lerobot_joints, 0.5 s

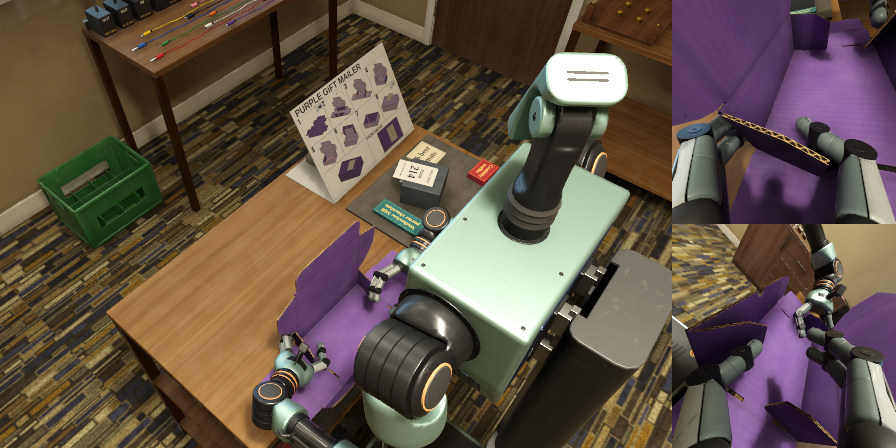R joints -20 11 101 80 -87 -58, 290 -75 895, -4 94 -35, 64 29 71, 48, tips 0 -33 146, 12 33 147, -12 33 147. L joints -16 8 92 75 -67 -20, 377 90 839, 29 -84 -45, -95 -20 -24, 42, tips 0 22 142, 12 -38 146, -12 -36 147. Torso joints 814. Base. Camera -63 524 2010, 41 -49 -77, -77 -64 0
{"right_j1.pos": -19.6, "right_j2.pos": 11.1, "right_j3.pos": 100.6, "right_j4.pos": 80.2, "right_j5.pos": -87.0, "right_j6.pos": -57.8, "right_grip.pos": 38, "right_thumb_x.pos": 0.0, "right_thumb_y.pos": -32.6, "right_thumb_z.pos": 145.7, "right_index_x.pos": 11.5, "right_index_y.pos": 33.0, "right_index_z.pos": 146.8, "right_middle_x.pos": -11.5, "right_middle_y.pos": 32.8, "right_middle_z.pos": 146.8, "left_j1.pos": -16.2, "left_j2.pos": 8.4, "left_j3.pos": 92.2, "left_j4.pos": 74.7, "left_j5.pos": -66.6, "left_j6.pos": -20.1, "left_grip.pos": 33, "left_thumb_x.pos": 0.0, "left_thumb_y.pos": 21.5, "left_thumb_z.pos": 142.2, "left_index_x.pos": 11.5, "left_index_y.pos": -38.5, "left_index_z.pos": 146.3, "left_middle_x.pos": -11.5, "left_middle_y.pos": -35.7, "left_middle_z.pos": 146.8, "t1.pos": 813.6, "forward.pos": 0.0, "left.pos": 0.0, "turn_left.pos": 0.0}

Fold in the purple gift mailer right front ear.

{"right_j1.pos": -23.1, "right_j2.pos": 19.5, "right_j3.pos": 103.4, "right_j4.pos": 87.5, "right_j5.pos": -74.8, "right_j6.pos": -54.8, "right_grip.pos": 39, "right_thumb_x.pos": 0.0, "right_thumb_y.pos": -33.5, "right_thumb_z.pos": 145.7, "right_index_x.pos": 11.5, "right_index_y.pos": 32.6, "right_index_z.pos": 146.7, "right_middle_x.pos": -11.5, "right_middle_y.pos": 33.5, "right_middle_z.pos": 146.7, "left_j1.pos": -16.1, "left_j2.pos": 7.9, "left_j3.pos": 90.7, "left_j4.pos": 73.5, "left_j5.pos": -66.0, "left_j6.pos": -21.3, "left_grip.pos": 21, "left_thumb_x.pos": 0.0, "left_thumb_y.pos": 20.7, "left_thumb_z.pos": 142.9, "left_index_x.pos": 11.5, "left_index_y.pos": -31.1, "left_index_z.pos": 145.6, "left_middle_x.pos": -11.5, "left_middle_y.pos": -21.4, "left_middle_z.pos": 144.6, "t1.pos": 812.6, "forward.pos": 0.1, "left.pos": 0.0, "turn_left.pos": 0.0}
